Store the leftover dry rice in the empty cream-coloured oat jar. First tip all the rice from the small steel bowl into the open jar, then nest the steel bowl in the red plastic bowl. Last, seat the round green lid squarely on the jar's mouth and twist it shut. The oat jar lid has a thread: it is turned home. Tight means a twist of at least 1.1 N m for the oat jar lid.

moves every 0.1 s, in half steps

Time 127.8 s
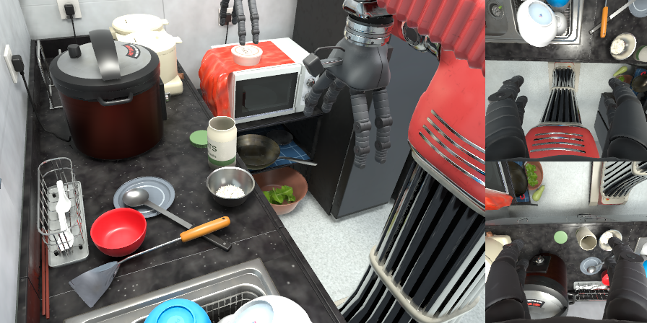C539 R500587502500600500538500408126t518426647i518574647m482574647r482426647e566558541 L543581377500600500462500592126t518574647i518426647m482426647r482574647e584534306

R501498502 L501498502
Rt500498499i500503499m500503499r500497499
Rt500490495i500510495m500510495r500490495
Rt500481488i500520489m500520489r500480489
Rt500477483i500524484m500524484r500476484
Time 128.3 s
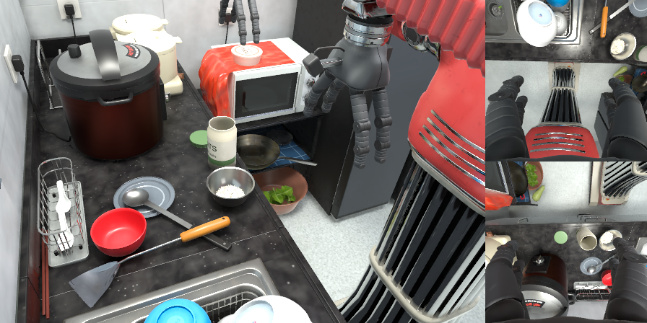C539 R500587503500600500538500408126t518416641i518583642m482583642r482417642e566558541 L543581377500600500462500592126t518574647i518426647m482426647r482574647e584534306

Rt500482485i500519486m500519486r500481486
Rt500491491
Rt500497497
hold
Rt500500499i500499500m500499500r500501500
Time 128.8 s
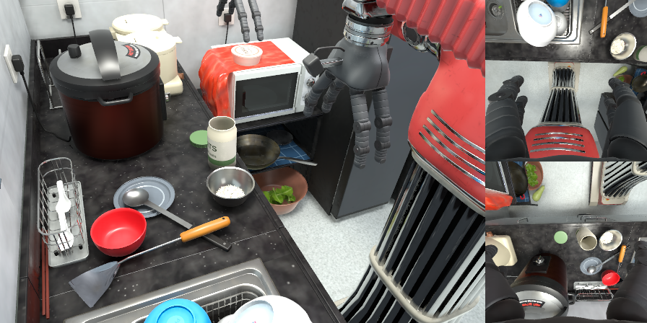C539 R500587503500600500538500408126t518399627i518601630m482601630r482399630e566558541 L543581377500600500462500592126t518574647i518426647m482426647r482574647e584534306

R502498493500498500500t500504503i500495503m500495503r500505503
R502498483502494499500t500507506i500492504m500492504r500508504
R501500469502486499500t500510509i500491506m500491506r500509506
R500504452503478497500t500511509i500490507m500490507r500510507e482472487
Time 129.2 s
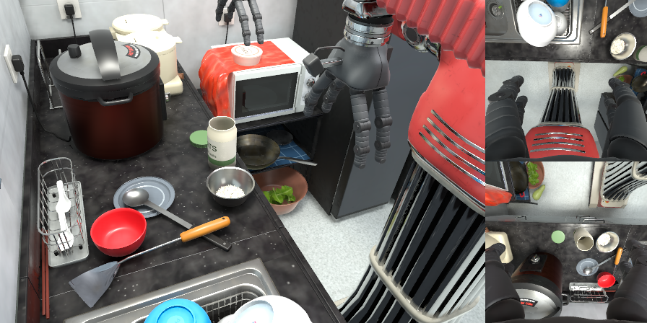C539 R500587498501600501545501411126t518408635i518591635m482591635r482409635e565555540 L543581377500600500462500592126t518574647i518426647m482426647r482574647e584534306

R500504433505470496500t500511509i500489508m500489508r500511508e470470478
R499506419506464495500t500511507i500494504m500494504r500506504e459464469
R498508412506462495500t500505503i500494504m500494504r500506504e457454463 L502496499
R498506409505462496500i500498501m500498501r500502501
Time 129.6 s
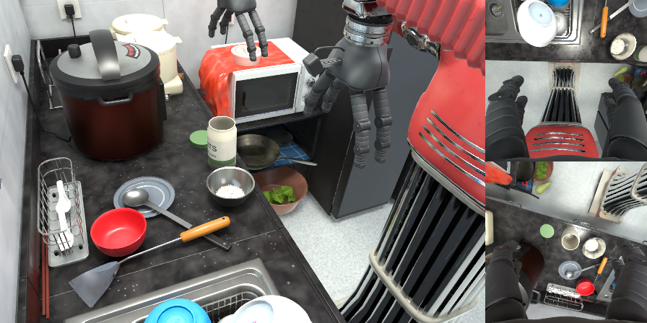C539 R500589481503600507566503425126t518419642i518583642m482583642r482417642e557547533 L543581377500600500462500592126t518574647i518426647m482426647r482574647e584534306

R500508410505462496500t500506502i500486506m500486506r500514506
R500508410505460496500t500499500i500498501m500498501r500502501
R498508409503460495500t500499500
R500506410505460493500t500500501i500503499m500503499r500497499
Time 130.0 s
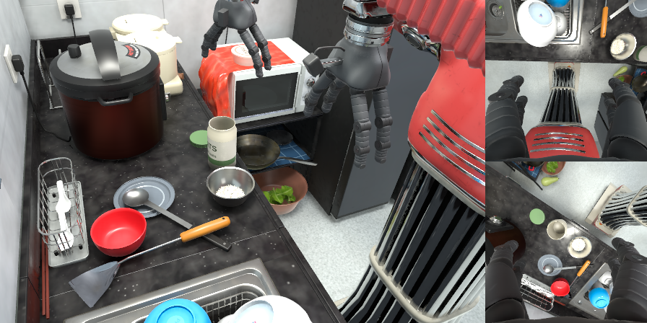C539 R499592461505599512586502448126t518419643i518579644m482579644r482421644e547537522 L543581377500600500462500592126t518574647i518426647m482426647r482574647e584534306

R500506410506460495500t500501501i500502500m500502500r500498500
R498506412505462496500e458466426
R500506420505466496500
R500506430503470497500
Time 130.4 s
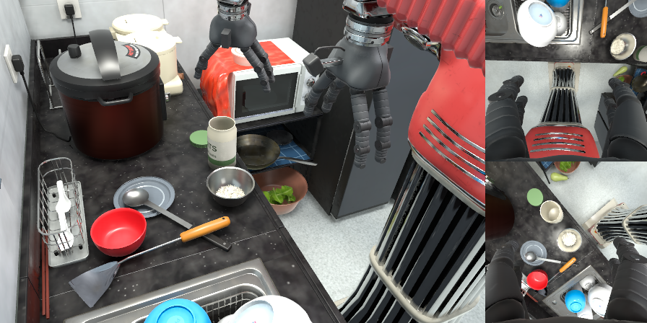C539 R499593443504598519596501473126t518420644i518580644m482580644r482420644e538530506 L543581376500600500462500592126t518574647i518426647m482426647r482574647e584534306

R501504448503476497500
R501500466502484499500
R501500482500492500500
R502498493
